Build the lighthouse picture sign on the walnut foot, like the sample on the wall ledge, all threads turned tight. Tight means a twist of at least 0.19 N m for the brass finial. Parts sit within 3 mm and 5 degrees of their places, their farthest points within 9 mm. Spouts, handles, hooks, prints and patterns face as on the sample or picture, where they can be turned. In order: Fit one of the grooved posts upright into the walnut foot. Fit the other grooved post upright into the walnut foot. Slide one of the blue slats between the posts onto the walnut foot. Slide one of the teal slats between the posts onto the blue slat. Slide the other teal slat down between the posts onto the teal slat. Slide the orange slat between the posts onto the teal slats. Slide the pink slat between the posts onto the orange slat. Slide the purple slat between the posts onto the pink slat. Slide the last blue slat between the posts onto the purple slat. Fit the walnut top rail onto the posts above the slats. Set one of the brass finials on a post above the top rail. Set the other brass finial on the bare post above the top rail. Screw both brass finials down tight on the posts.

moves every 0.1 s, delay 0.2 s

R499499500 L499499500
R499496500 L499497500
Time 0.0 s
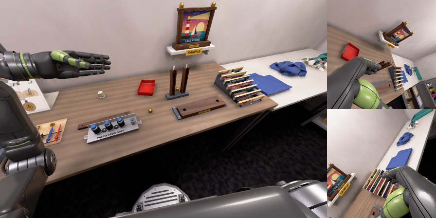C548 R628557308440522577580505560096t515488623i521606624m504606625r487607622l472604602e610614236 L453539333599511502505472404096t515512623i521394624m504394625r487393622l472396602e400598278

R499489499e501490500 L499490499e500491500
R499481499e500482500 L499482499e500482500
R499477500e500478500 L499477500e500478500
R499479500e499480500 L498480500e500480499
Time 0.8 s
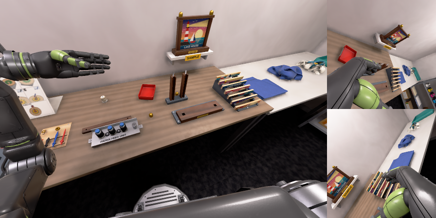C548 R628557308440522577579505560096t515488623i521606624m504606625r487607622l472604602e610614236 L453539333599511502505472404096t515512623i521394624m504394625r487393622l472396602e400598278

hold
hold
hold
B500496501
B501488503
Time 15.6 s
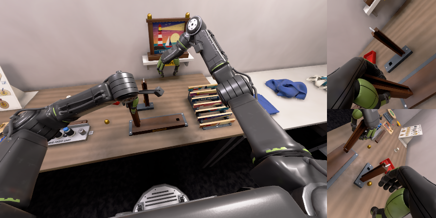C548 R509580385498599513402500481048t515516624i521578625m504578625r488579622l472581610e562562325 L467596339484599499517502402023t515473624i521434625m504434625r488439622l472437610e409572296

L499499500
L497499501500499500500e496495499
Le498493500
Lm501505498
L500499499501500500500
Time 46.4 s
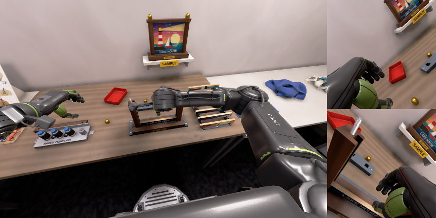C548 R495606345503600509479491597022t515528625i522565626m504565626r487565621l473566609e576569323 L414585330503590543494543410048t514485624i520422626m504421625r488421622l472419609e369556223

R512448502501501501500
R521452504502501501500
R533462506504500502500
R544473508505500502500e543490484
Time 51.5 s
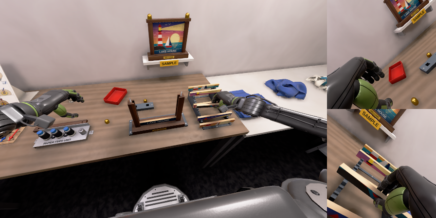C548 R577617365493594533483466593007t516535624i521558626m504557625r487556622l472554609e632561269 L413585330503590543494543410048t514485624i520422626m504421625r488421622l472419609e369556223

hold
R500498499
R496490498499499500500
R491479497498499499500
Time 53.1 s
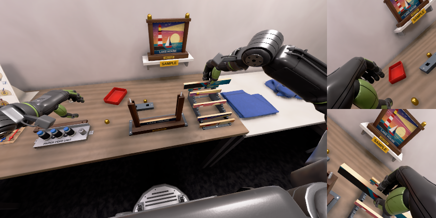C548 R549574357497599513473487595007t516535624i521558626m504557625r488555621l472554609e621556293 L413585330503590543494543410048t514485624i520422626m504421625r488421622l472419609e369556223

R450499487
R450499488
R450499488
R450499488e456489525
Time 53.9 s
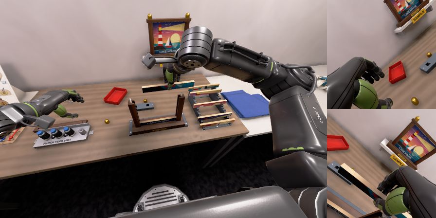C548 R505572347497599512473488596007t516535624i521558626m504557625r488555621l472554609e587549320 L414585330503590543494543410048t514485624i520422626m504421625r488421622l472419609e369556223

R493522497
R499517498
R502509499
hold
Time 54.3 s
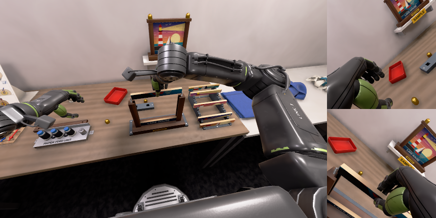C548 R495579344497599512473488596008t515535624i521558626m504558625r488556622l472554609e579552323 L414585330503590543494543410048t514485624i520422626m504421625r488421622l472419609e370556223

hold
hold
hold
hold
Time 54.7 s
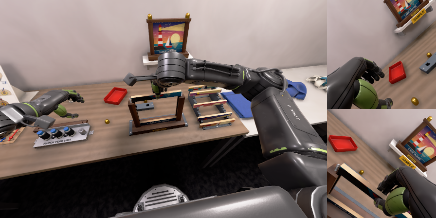C548 R495582344497599512473488596008t515535624i521558626m504558625r488556622l472554609e579554323 L414585330503590543494543410048t514485624i520422626m504421625r488421622l472419609e369556223

R502499499
R503499499
hold
hold
hold
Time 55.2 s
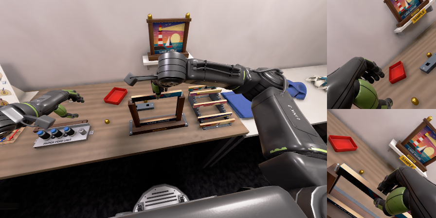C548 R496582344497599512473488596008t515535624i521558626m504558625r488556622l472554609e579554323 L414585330503590543494543410048t514485624i520422626m504421625r488421622l472419609e369556223

R501501499499499501500
R501504499499498502500
R501506499499498501500
R501507499
R501505499
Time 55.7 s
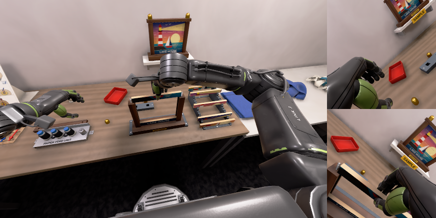C548 R495583344495599510471489595008t515535624i521558626m504558625r488556622l472554609e580555323 L414585330503590543494543410048t514485624i520422626m504421625r488421622l472419609e369556223

R501501499
hold
hold
R502495499500500502500
R502491500499500503500
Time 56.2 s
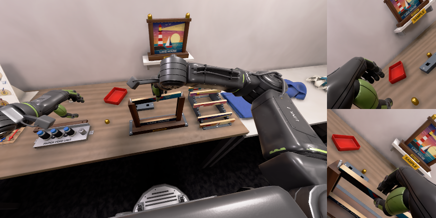C548 R495585344496599510471489595008t515535624i521558626m504558625r488556621l472554609e580556323 L414585330503590543494543410048t514485624i520422626m504421625r488421622l472419609e369556223

R502490500499500503500
R501492499499500503500
R501495499
hold
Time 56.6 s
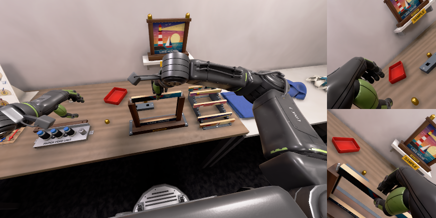C548 R495583345493599509471489595008t515535624i521558626m504558625r488556621l472554609e581556322 L414585330503590543494543410048t514485624i520422626m504421625r488421622l472419609e369556223

hold
R501502499500500499500
R501505499501500498500
R501507499
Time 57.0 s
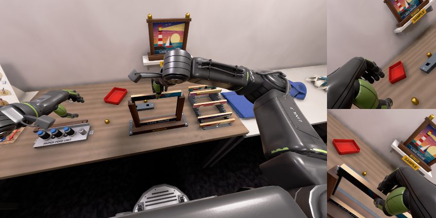C548 R495582345491599508471489595008t515535624i521558626m504558625r488556621l472554609e582556322 L414585330503590543494543410048t514485624i520422626m504421625r488421622l472419609e369556223

R501507498
R501504499
hold
R502499499
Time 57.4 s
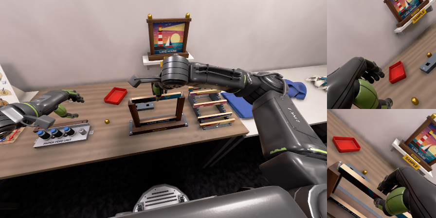C548 R495585344493599509471489595008t515535624i521558626m504558625r488556621l472554609e581557322 L414585330503590543494543410048t514485624i520422626m504421625r488421622l472419609e369556223

hold
R501501499t498513496r500497498l501499500
R501510499
R501521499e501510499
R501533499e503515498
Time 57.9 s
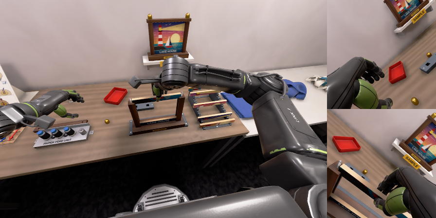C548 R495586345493599509471489595008t515535624i521558626m504558625r487555621l473554609e581558322 L414585330503590543494543410048t514485624i520422626m504421625r488421622l472419609e369556223

R502543499
R502547499500500500500
R502549499t498514495m501499500r501499499
R501541499
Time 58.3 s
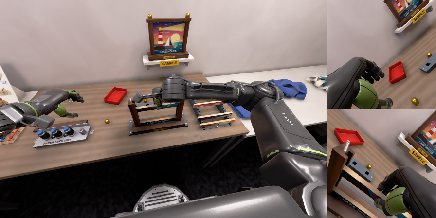C548 R495602345493599509471489595008t515535624i521558626m504558625r487555621l473554609e583564321 L414585330503590543494543410048t514485624i520422626m504421625r488421622l472419609e369556223

R501532499e501515496
R501522499
R501515499t499510497i500493498m500499500r500499500l500499500
R501508499t499503499i500498499m500499500l500499500
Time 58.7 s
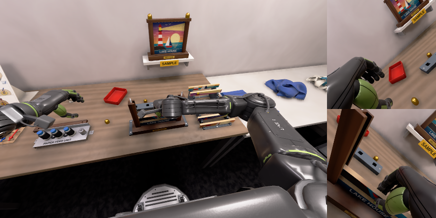C548 R495619344493599509471489595008t515535624i521558626m505558625r488556621l473553609e583575319 L414585330503590543494543410048t514485624i520422626m504421625r488421622l472419609e369556223

Rt500499500i500501500m500501500r500501500l500501500
R501490499t500497500i500503500m500503500r500503500l500503500
R501478499t500495500i500505500m500506500r500506500l500504500
R501465500t500494500i500506500r500507500l500513500
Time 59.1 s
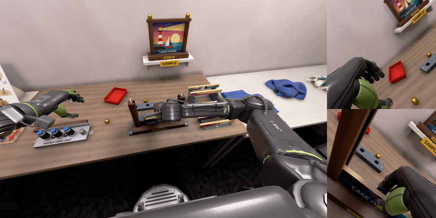C548 R495622344493599509471490595010t515534625i521559626m505558626r488557621l473554609e584577318 L414585330503590543494543410048t514485624i520422626m504421625r488421622l472419609e369556223

R501457500t500497500i500504500l498511500e498476506
R501451499r500503501l500507500e498473506
R502449499m499501500l500503500e497471505
R504449501i500499500
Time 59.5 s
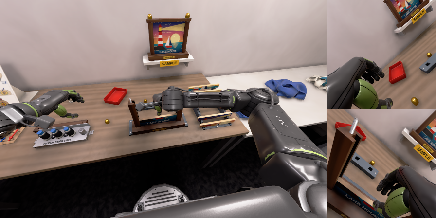C548 R495606345493599509471489595021t515529625i521565626m505564626r488564621l472565609e583570320 L414585330503590543494543410048t514485624i520422626m504421625r488421622l472419609e369556223

R508450504500501500500
R516454510502501500500
R524461517503502500500
R532472522504502501500
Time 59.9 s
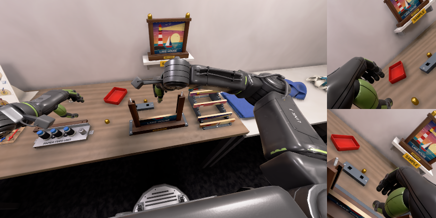C548 R497584346493599510472489595021t515529625i521564626m504564626r488565622l473567609e583558322 L414585330503590543494543410048t514485624i520422626m504421625r488421622l472419609e370556223

R538482526505502501500
R541491529505502501500e532500483
R541497529505502500500
R541499529506503500500
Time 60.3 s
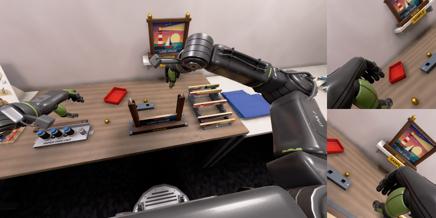C548 R511574357493598516475482595021t515529625i521564626m504565626r488565622l472567609e593553317 L414585330503590543494543410048t514485624i520422626m504421625r488421622l472419609e369556223

R540500529506503501500
R541500529505503501500
R542501529505502500500
R541504529505502500500
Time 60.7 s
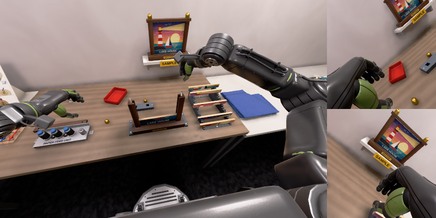C548 R529573371493597524478475594021t515529625i521564626m504565626r488565622l472567609e605556310 L414585330503590543494543410048t514485624i520422626m504421625r488421622l472419609e369556223

R539509529505502500500e514505486
R538515528504502500500e514505486
R537521527503502501500
R534526525
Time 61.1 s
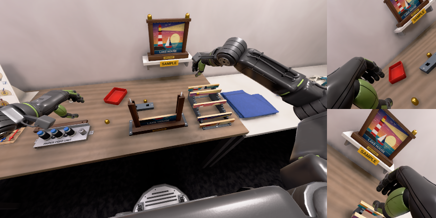C548 R546577385493595531481468593021t515529625i521564626m504565626r488565622l472567609e613559303 L413585330503590543494543410048t514485624i520422626m504421625r488421622l472419609e369556223

R531529523502500500500
R530533522
R528534521
R524532518
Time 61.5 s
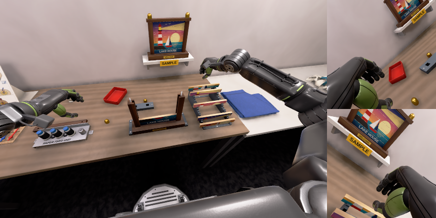C548 R560589396493594533482466592021t515529625i521564626m504565626r488565622l472567609e616562299 L414584330503590543494543410048t514485624i520422626m504421625r488421622l472419609e369556223

R519529514
R510522507
R503516501
R501507499
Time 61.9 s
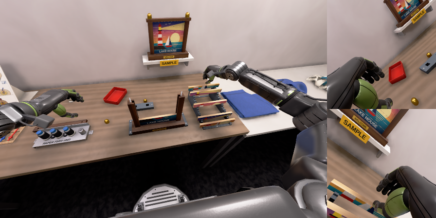C548 R570603404493594533482466592021t515529625i521564626m504565626r488565622l472567609e616567298 L414584330503590543494543410048t514485624i520422626m504421625r488421622l472419609e369556223

R500502498
hold
hold
hold
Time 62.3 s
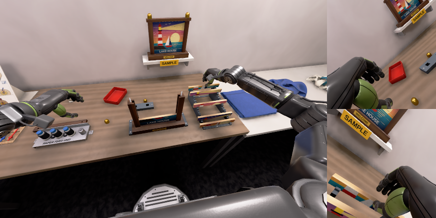C548 R570606404493594534482466592021t515529625i521564626m504565626r488565622l472567609e616568298 L414584330503590543494543410048t514485624i520422626m504421625r488421622l472419609e369556223

hold
R499498499
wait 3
R500506500
R500514500t500506500i500493500m500494500r500495500l500494500e498502501
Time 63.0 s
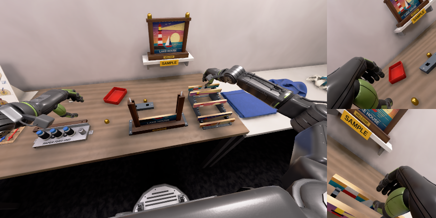C548 R570606404493594534483466592021t515529625i521564626m504565626r488565622l472567609e615568298 L414584330503590543494543410048t514485624i520422626m504421625r488421622l472419609e369556223

R500517499
R500514499i500492499m500494499r500495500l500494500
R500509499t500505500i500494499m500494499r500494500l500494500
Rt500500499i500498499m500494499l500494500
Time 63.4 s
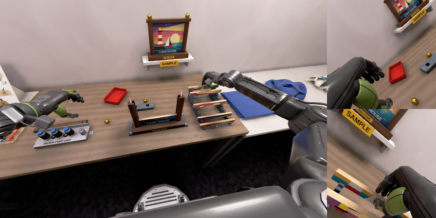C548 R570612404493594534483466592011t515533625i521559626m504560626r488560622l472562610e615570298 L414585330503590543494543410048t514485624i520422626m504421625r488421622l472419609e369556223

Rt500504499i500497499m501500500r500493500l500494500
Rt501510497i500495498m501500499r500498499
Rt502517495i499493498m500499499r500498499
R500498499t502518494i499492497m500497498r500497498
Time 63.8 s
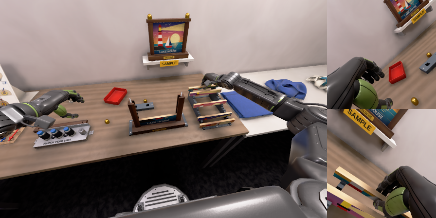C548 R570614404493594534483466592010t515532625i521556626m504557625r487556623l472555610e615571299 L414585330503590543494543410048t514485624i520422626m504421625r488421622l472419609e369556223

R500493499r500497499l500499500
R500487499t502516495
R500480499t502515495
R500477499t501515495i500491497m500497499
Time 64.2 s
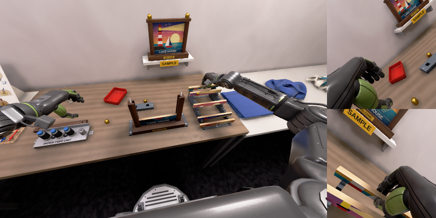C548 R570612404493594533482466592007t515534624i521557626m504557625r487556622l472554610e615571298 L414585330503590543494543410048t514485624i520422626m504421625r488421622l472419609e369556223

R500479499
R500484499
R500490499
hold
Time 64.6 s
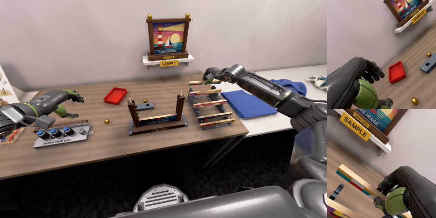C548 R570604404493594534482466592007t515535624i521557626m504557625r487556622l472553610e615568299 L414585330503590543494543410048t514485624i520422626m504421625r488421622l472419609e369556223

hold
hold
R497492493499500500500
R492483487497499500500
R486474480494498499500
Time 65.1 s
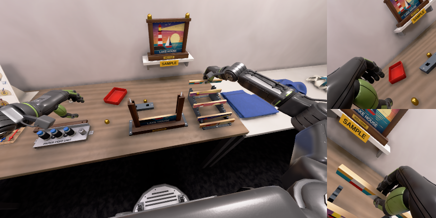C548 R570603404493594534482466592007t515535624i522557626m504557625r487556622l472553610e615567299 L414585330503590543494543410048t514485624i520422626m504421625r488421622l472419609e369556223

R482468475492498498500
R479464472491498498500t500515495i499490497r501497499
R479464471490498498500e497482505
R477464470491497498500e495480508
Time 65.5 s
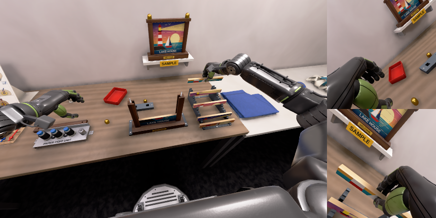C548 R564593396494596526480473594007t515535624i522557626m504557625r487556622l472553610e616563298 L414585330503590543494543410048t514485624i520422626m504421625r488421622l472419609e369556223

R475466470491497499500
R470473470492498499500
R465477470495498499500
R460486471496499499500
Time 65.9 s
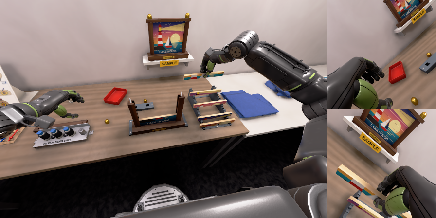C548 R554578383496599512476487596007t515534624i521557626m504557625r488555622l472553610e614555301 L414585330503590543494543410048t514485624i520422626m504421625r488421622l472419609e369556223

R457492472
R456496473
R456498474e479492516
R456499474e476492517
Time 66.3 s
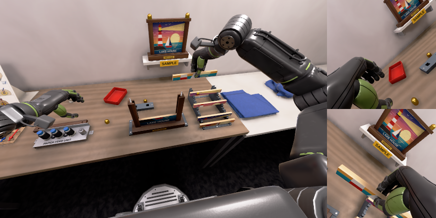C548 R537572370497600506474493596007t515534624i521557626m504557625r488555622l472553610e608552307 L414585330503590543494543410048t514485624i520422626m504421625r488421622l472419609e369556223

R456499473e474492517
R457498473
R457498474t499515495i499490496
R458500475
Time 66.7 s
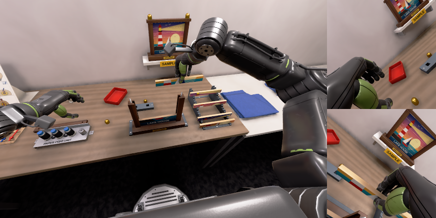C548 R518572359497600506474493596007t515534624i521557626m504557625r488555622l472553610e598549314 L414585330503590543494543410048t514485624i520422626m504421625r488421622l472419609e369556223

R461504476
R473512482
R485521489
R494522495
